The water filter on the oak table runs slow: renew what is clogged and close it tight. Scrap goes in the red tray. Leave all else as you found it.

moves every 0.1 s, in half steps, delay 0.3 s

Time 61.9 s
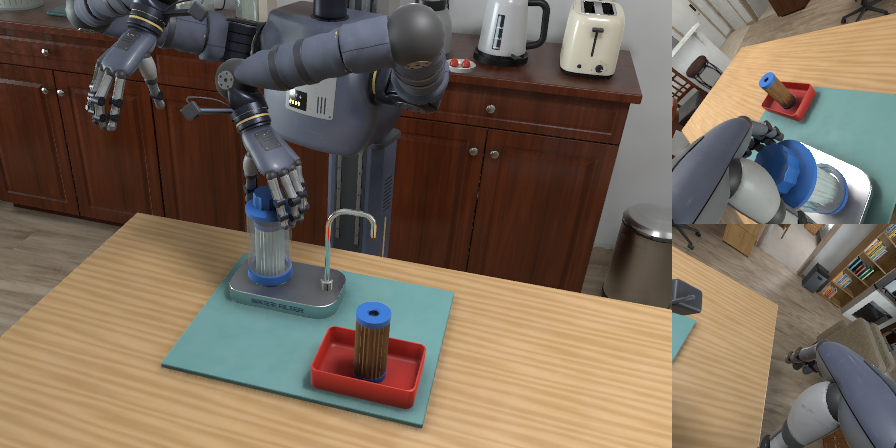C531 R415614527500600500446500416096t515488623i521606624m504606625r487607622l472604602e376590604 L474647503500600499433501575095t515508624i521397625m504399625r487398622l473402605e530572506

L498500502t500494500i500504500m500504500r500504500l500505502
L498500502500502500500t500486500i500512500m500512500r500511500l500512504
L500502500500512500500t500487500i500511500m500512500r500511500l499511503e504494502
L502502500500550500500t500488500i501510500m500512500r500511500l499504500
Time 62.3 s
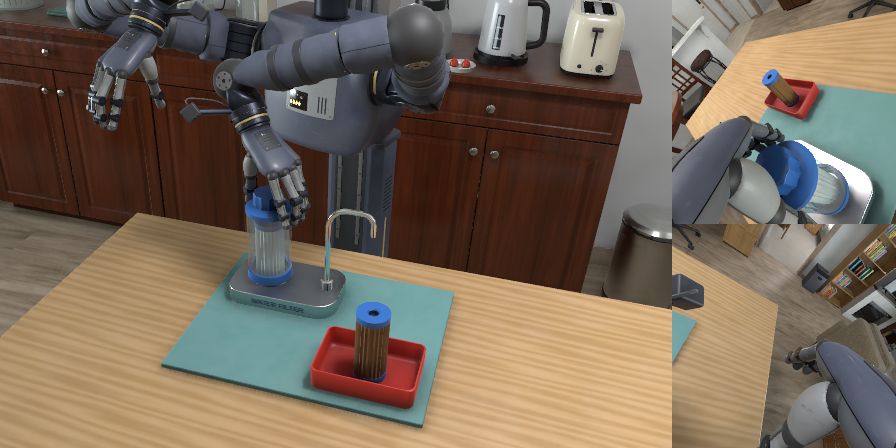C531 R416614527500600500446500416096t515488623i521606624m504606625r487607622l472604602e376590604 L474647503500600500433500574094t515508624i521399625m504399625r487398622l473402606e530572505

L500500502500588500500i501503501m501501500r500504500l499495499
L500500504500606502500t501475499i500510501m501504500e589506490
L502500504500610502500t502460494i499519500m501509499
L502500502500610500500t503456491i499524499m500512498l500497499e615530491
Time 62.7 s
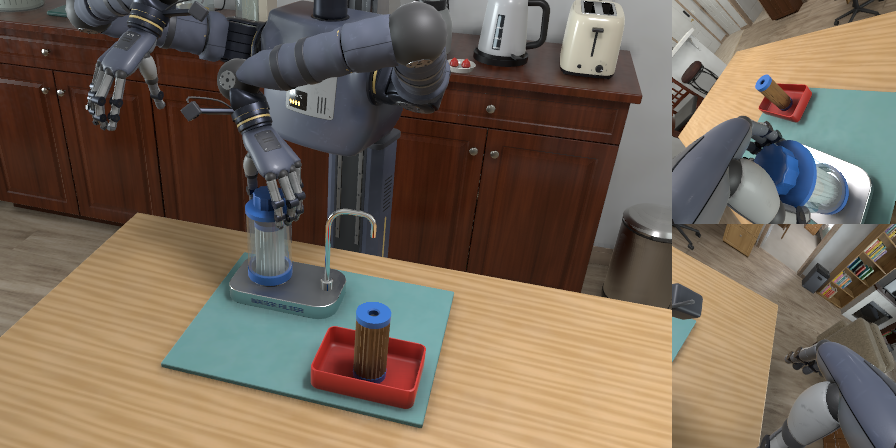C531 R416614527500600500446500416096t515488623i521606624m504606625r487607622l472604602e376590604 L474647503500600500454500589073t516497624i521408625m503409626r487412622l473417611e537572505

L502500500500608500500i500525499m500514499r500501500l500499500
L502500500500604500500m501514499r500502500e610548501
L500500500500598500500
L500500500500590502500i499526499r500506500
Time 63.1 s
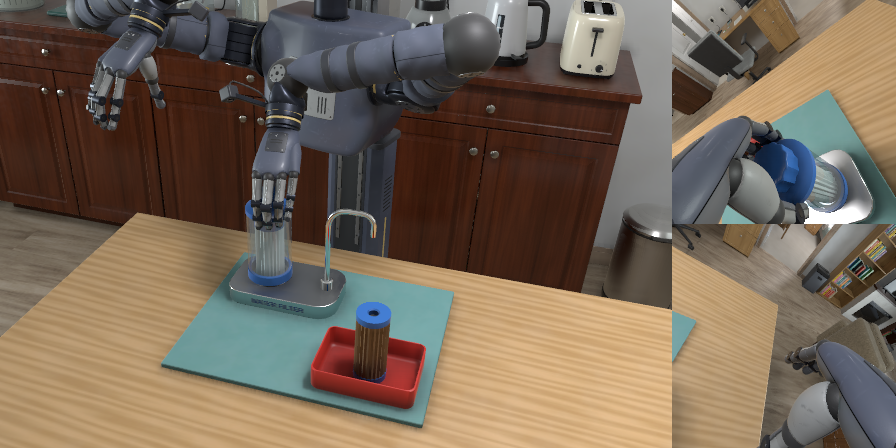C531 R416614527500600500446500416096t515488623i521606624m504606625r487607622l472604602e376590604 L474647504500600500534499594071t515493624i520407625m503408625r487412622l473412609e561578503

L500500500500582502500
L500500500500578502500e532526506
L498500500500576502500e516534497
L498500500498576502500e503554486
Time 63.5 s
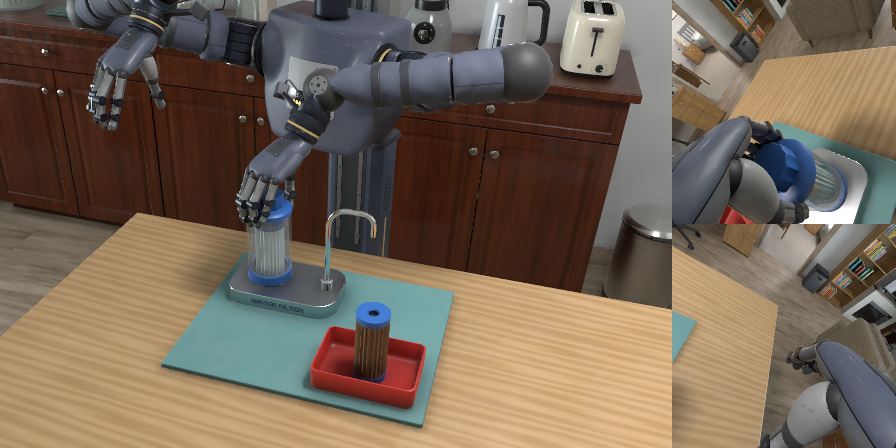C531 R416614527500600500446500416096t515488623i521606624m504606625r487607622l472604602e376590604 L475647504500600500591499542071t516493625i521407625m503408625r487413622l473411609e576588504

L500500500498578500500e487568477
L500500500500586500500e472574472
L500500500502596500500
L500500500500604500500i500525499r501503500
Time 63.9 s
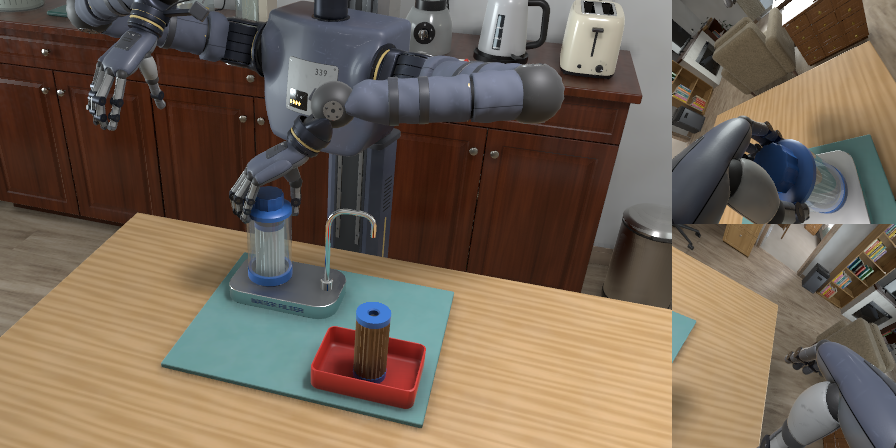C531 R416614527500600500446500416096t515488623i521606624m504606625r487607622l472604602e376590604 L475648503500600500600500494071t516494625i520408625m503408625r487414622l473411609e578598502

L498500502500608500500
L498500502502578502500
L500500502502534500500
Lt500457491
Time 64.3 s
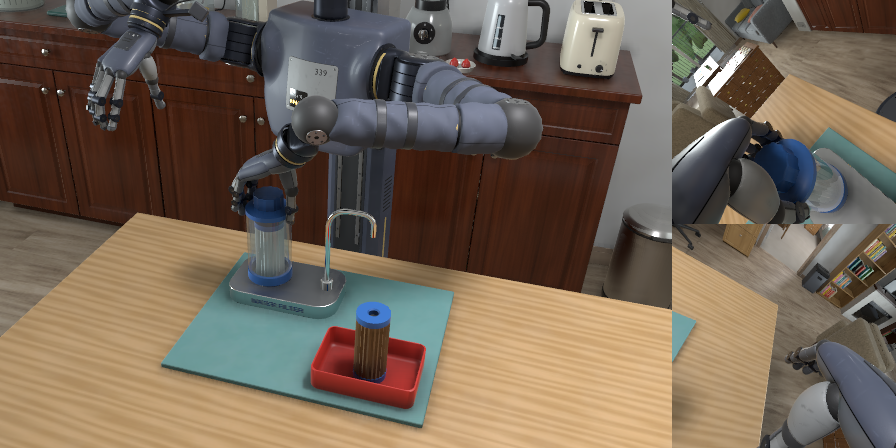C531 R416614527500600500446500416096t515488623i521606624m504606625r487607622l472604602e376590605 L475648503501600500570499429071t516493625i521408625m503408625r487414622l473411609e564607496

L502498504500500500500
Lt500461493i499522499m501512499
Lt501482499i499510501m500505500r500501500
L500498504500498500500t501500500i500499500m500499500r500499500
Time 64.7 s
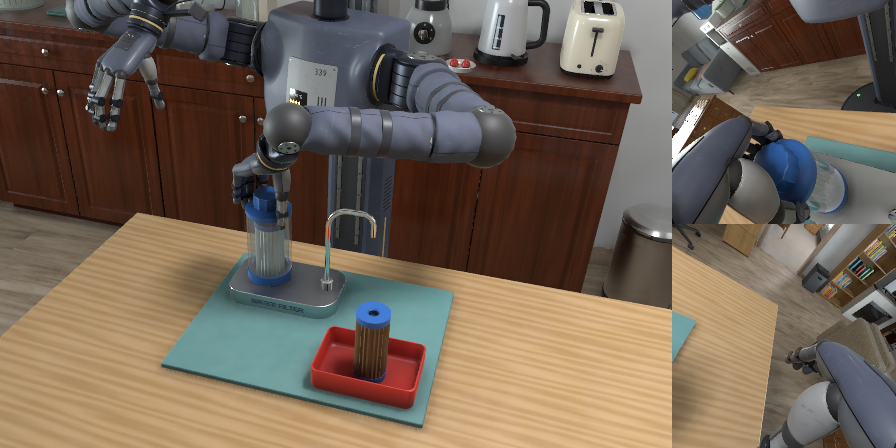C531 R416614527500600500446500416096t515488623i521606624m504606625r487607622l472604602e376590604 L475648503500600500550500414071t516494624i521408626m504409625r487414622l473411609e560608495

Lt501501500i500498500m500498500r500498500l500498499
L500498502500494500500t501502500i500497500m500497500r500497500l500497499
L502498500500462500500t501502500i500496500m500496500r500496500l500496498e532494508
L502500502500420500500t501511499i500495500m500491500r500490500l500492497
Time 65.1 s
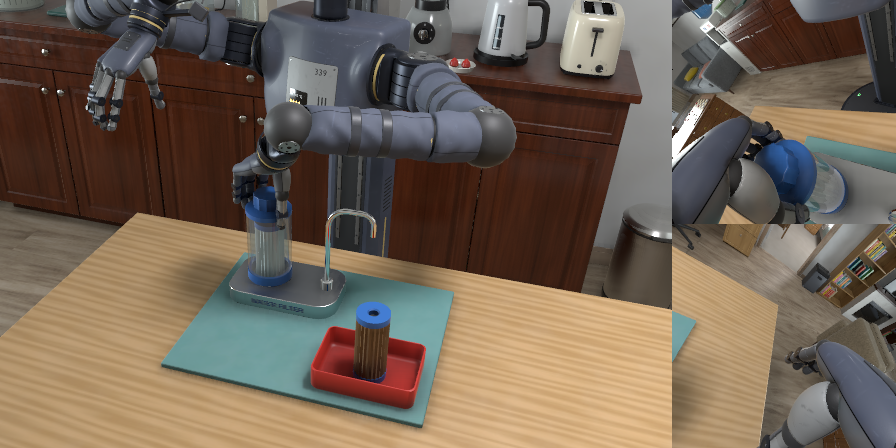C531 R416614527500600500446500416096t515488623i521606624m504606625r487607622l472604602e376590604 L475648503500600500551500414075t515497624i521407626m504407626r487413622l473411609e561608495

L502500504500402500500t500513499i500491499m500490500r500488500l500491496e577484525
L502498502500404502500t499508500i500494500m500495500e562474526
L500498502500408502500t499501500i500499500m500500499
L498500502500414500500t500497501i500503501m500502500e533472518
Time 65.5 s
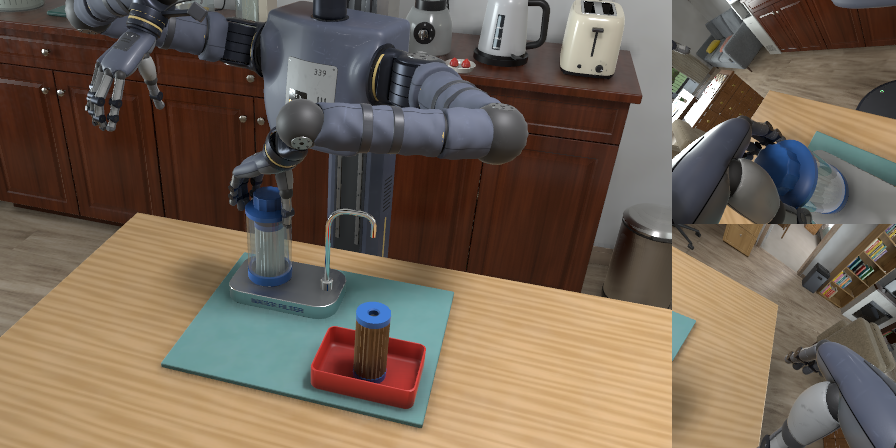C531 R416614527500600500446500416096t515488623i521606624m504606625r487607622l472604602e376590604 L475648503501600500580500440090t516505624i521401626m504400626r487405622l472403606e571605498

L498500502500418500500
L498500502500418500500i500501500l499498499
L498500502500416500500e480462501
L498498502498414500500
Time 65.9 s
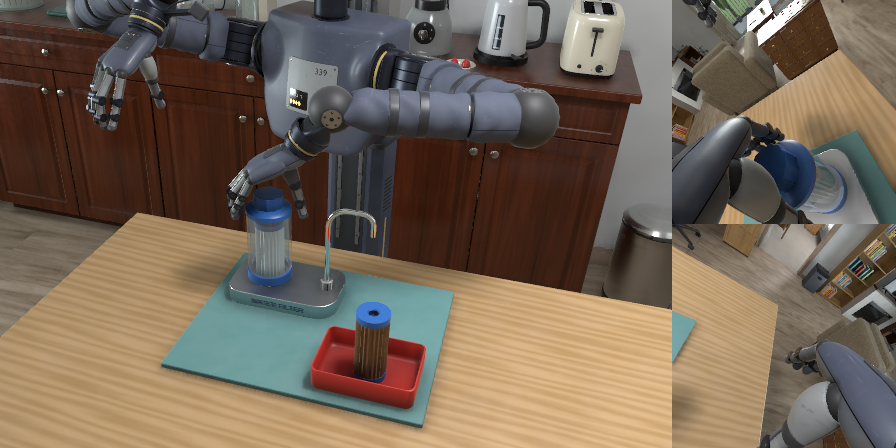C531 R416614527500600500446500416096t515488623i521606624m504606625r487607622l472604602e376590604 L475647504501600500600499503096t515509624i521398625m504398625r487399622l473401605e579599502

L498498500498408500500
L496500500500402500500e419456485
L496500500500398500500
L498500500500392498500e384456492
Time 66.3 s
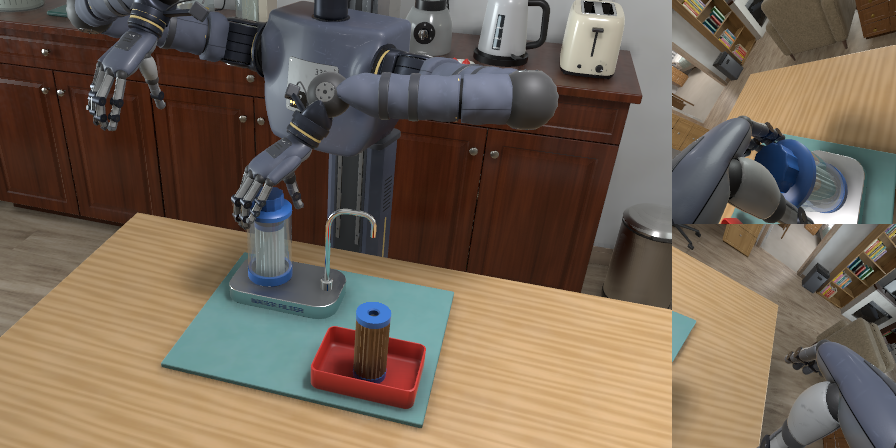C531 R416614527500600500446500416096t515488623i521606624m504606625r487607622l472604602e376590604 L475647504500600500572500569094t515508624i521399625m504399626r487399622l472400605e571592501

L498500500500390498500
L498500500500390498500e385466509
L498500500500390498500e394440529
L500500500500392498500e405428546
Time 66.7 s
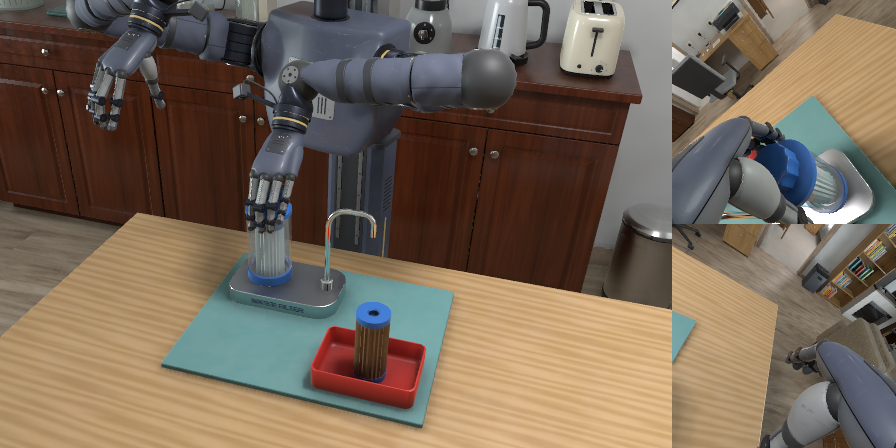C531 R416614527500600500446500416096t515488623i521606624m504606625r487607622l472604602e376591604 L474647504499600500512500599094t515508624i521399625m504399626r487399622l472400605e549583499

L500498500500426498500e440454534
L498498500500470498500
L502500500
hold
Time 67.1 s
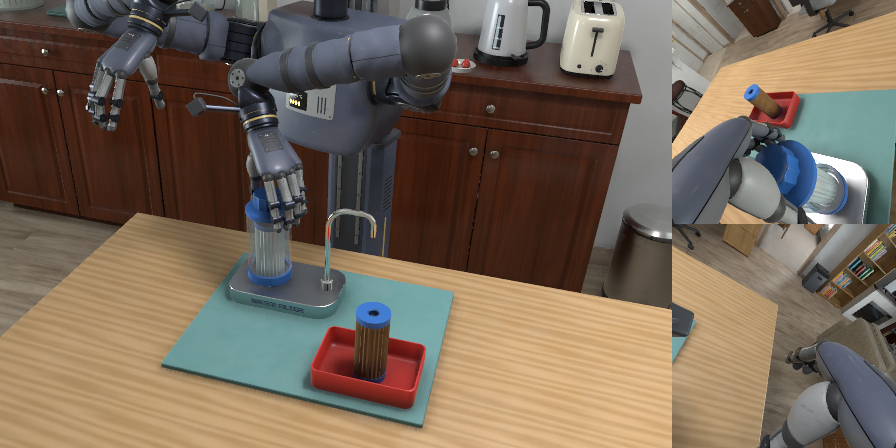C531 R416614527500600500446500416096t515488623i521606624m504606625r487607622l472604602e376590604 L474648503499600499438500578094t515508624i521399625m504399626r487399622l472400605e530572506

hold
hold
L498500502
hold
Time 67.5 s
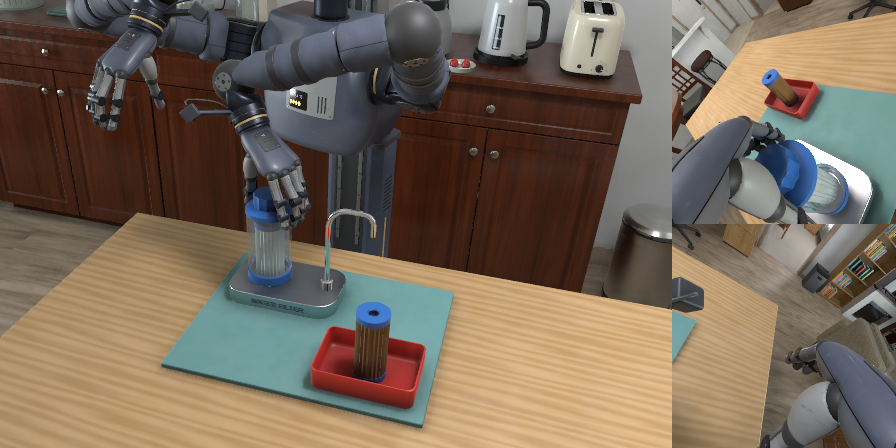C531 R416614527500600500446500416096t515488623i521606624m504606625r487607622l472604602e376590604 L474647503500600500433500574094t515508624i521399625m504399626r487399622l472400605e530572506

L500500500
hold
hold
L500500502500502500500t500498500i500503500m500502500r500501500l500502501
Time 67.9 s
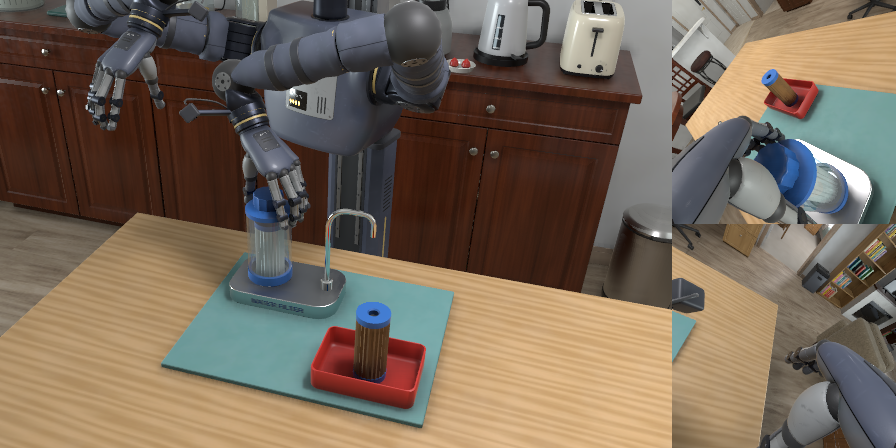C531 R416614527500600500446500416096t515488623i521606624m504606625r487607622l472604602e376590604 L474647503500600500433500575094t515508624i521399625m504399626r487399622l472400605e529572506

L500500500500512500500t500490500i500511500m500510500r500510500l500509504
L500500500500548500500t500489500i500512500m500511500r500511500l500511504
L502500502502588500500t500490500i500511500m500511500r500510499l500511503e565498492
L502500504502608502500t499490499i500497500m500499499r500510500l500505501
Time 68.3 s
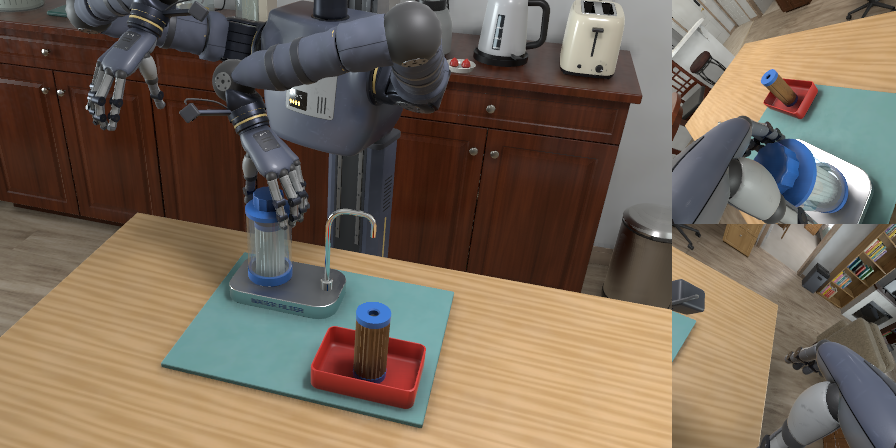C531 R416614527500600500446500416096t515488623i521606624m504606625r487607622l472604602e376590604 L474647503500600500436500577085t515504625i521404626m504402626r487402622l472404607e530572506

L500500504500612502500t500491501i500506501m501502500r500503500l500498500e603516491
L500500504500610500500t500476499i500516501m501507500
L502500502500610500500t501462494i500526499m501513499r501503500
L502500502500604502500t502460493m500513499r501506500e612550501
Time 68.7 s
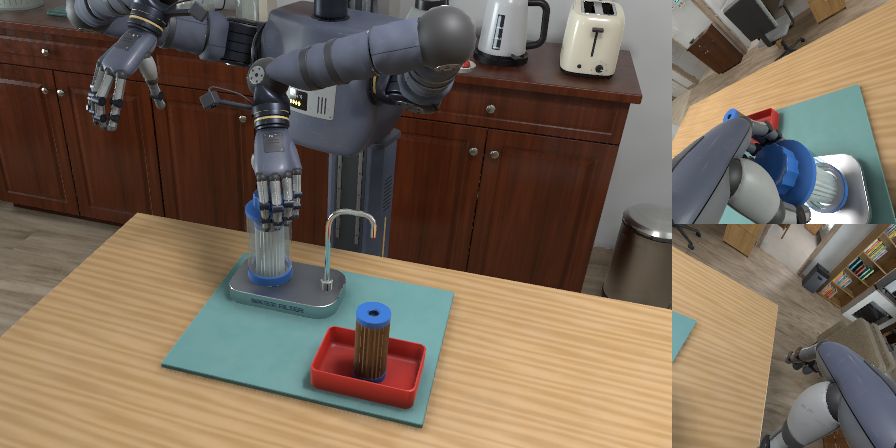C531 R416614527500600500446500416096t515488623i521606624m504606625r487607622l472604602e376590604 L474648504500600501504499600074t516495624i521406625m504407625r487413622l472412609e547573504

L502500502500598502500t503460492i499526498m500514498l500502500
L500498502500590500500t503460492m500514499r501506499
L500498500500582500500e552536505
L500498500500578502500r501506500
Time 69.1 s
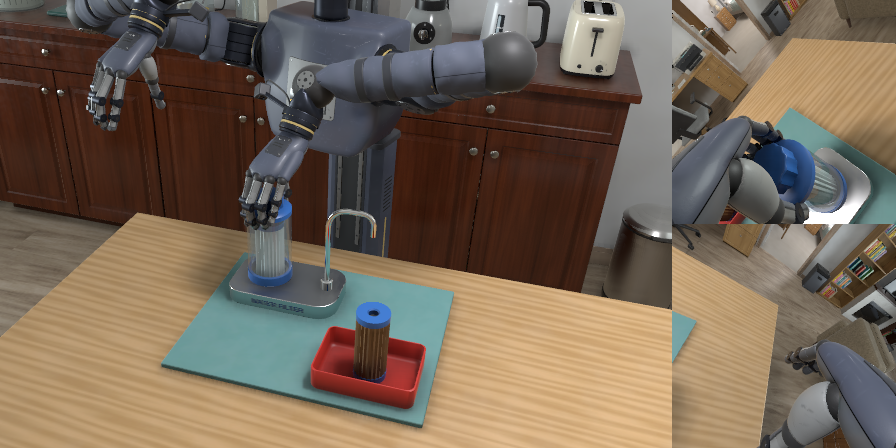C531 R416614527500600500446500416096t515488623i521606624m504606625r487607622l472604602e376591604 L475648504500600500573499568071t515493625i521408626m504408625r487414622l472411609e570583504

L500498502500576502500t502459492r501504500
L500498502500576502500e505552486
L498498500500578500500e491566477
L500498500500586500500e470574472
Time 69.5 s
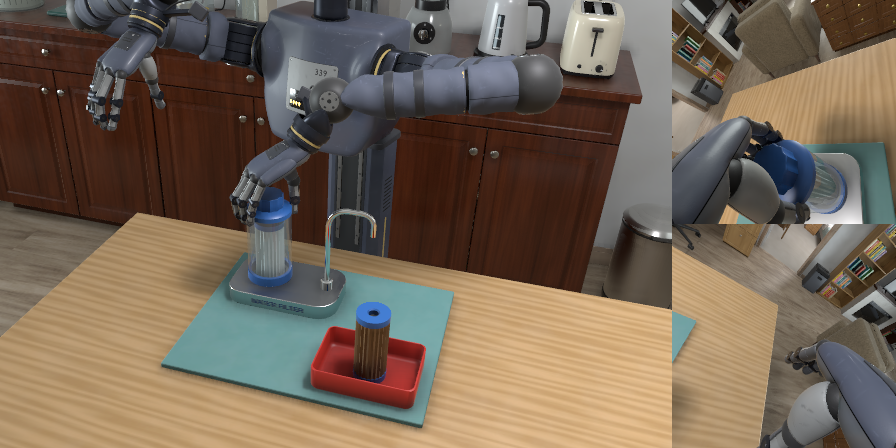C531 R416614527500600500446500416096t515488623i521606624m504606625r487607622l472604602e376590604 L475648504500600500599500515070t516494625i521409625m503409625r487415622l472412609e578591504

L500498500500596500500
L498498500500604500500
L498498500500608500500
L498498502500578500500
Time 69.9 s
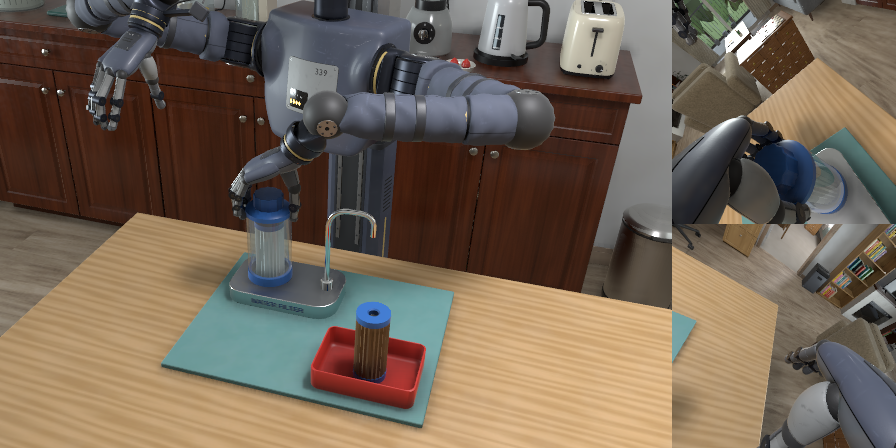C531 R416614527500600500446500416096t515488623i521606624m504606625r487607622l472604602e376590605 L475648503500600500588500453070t516495625i521409625m503409625r487415622l472412609e573604499

L498498502500534500500
Lt499458492i499524498m501511499r500502500
hold
Lt499462494i499522499m501510499r500501500
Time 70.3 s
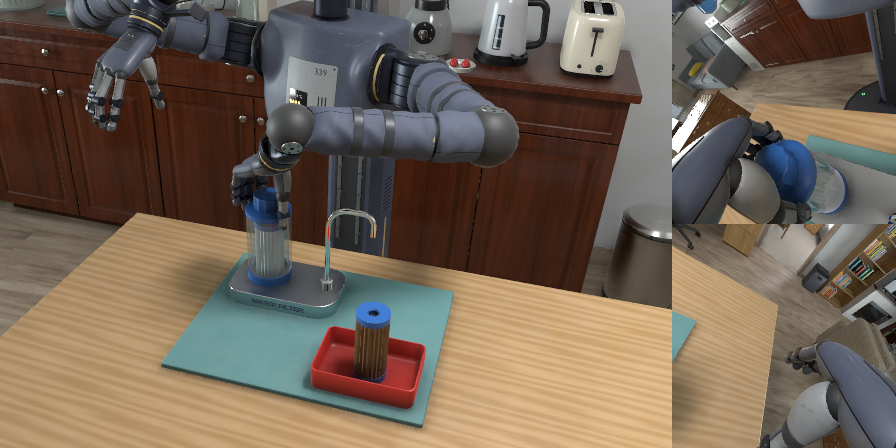C531 R416614527500600500446500416096t515488623i521606624m504606625r487607622l472604602e376590604 L475648503500600500551500414070t518495625i521410625m503410625r487416622l472412609e561608495

Lt499483499i500510500m500505499
Lt501500500i500499500m499500500r501500500
L500498504500498500500t500502500i500498500m500498500r500498500l500499500
L500496502500494500500t500502500i500497500m500497500r500497500l500497500
L500498502500464498500t500502500i500496500m500496500r500495500l500496499e530490508
L502500502500422498500t499509500i500491500m500491500r500487500l500489496
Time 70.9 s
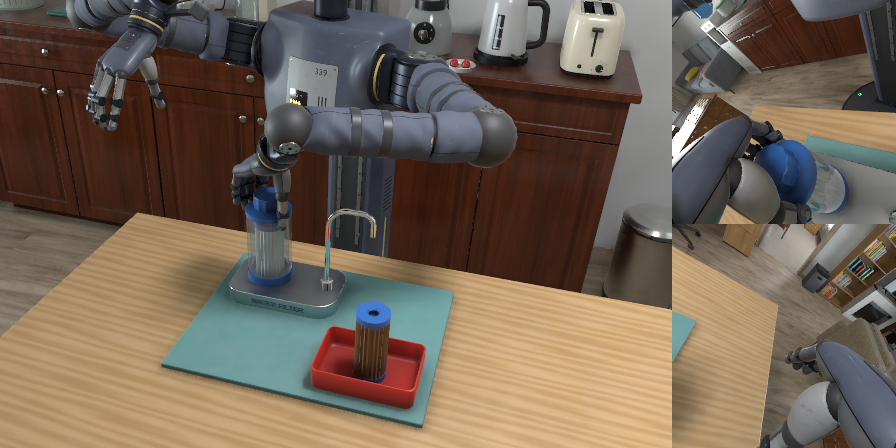C531 R416614527500600500446500416096t515488623i521606624m504606625r487607622l472604602e376590604 L475648503500600500551500414074t518497624i521408625m503409625r487415622l472412609e561608495

L502498504500402500500t499511499r500488500l500489495
L502498504500404502500t498506499i500497500r500491500l500493497e564474526
L502500502500408500500t499501500
L500500502500414500500t499499500
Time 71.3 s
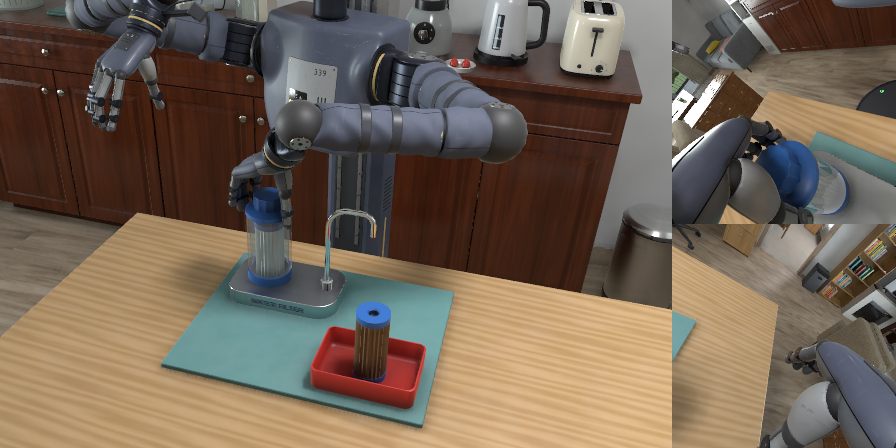C531 R415614527500600500446500416096t515488623i521606624m504606625r487607622l472604602e376590604 L475648503501600500580499440090t517506625i521400626m503401625r487404622l472403606e571606498

L498500502500418500500e515470513
L498500502500418500500t500498500
L498498502500418500500
L498500502500418500500e464464494
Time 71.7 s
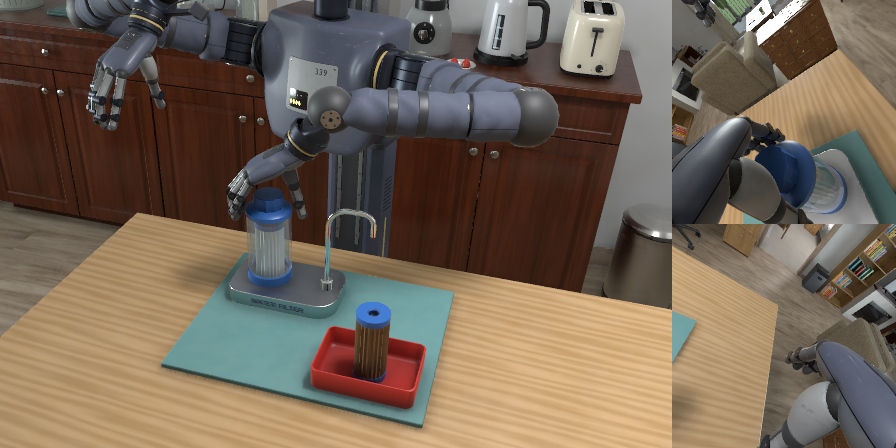C531 R416614527500600500446500416096t515488623i521606624m504606625r487607622l472604602e376590604 L475648504501600500599499511095t515509624i521399626m504399625r487399622l472399604e579599502

L498500500500412500500
L498500500498404500500
L496500500498396500500e397452487
L496500500500392498500
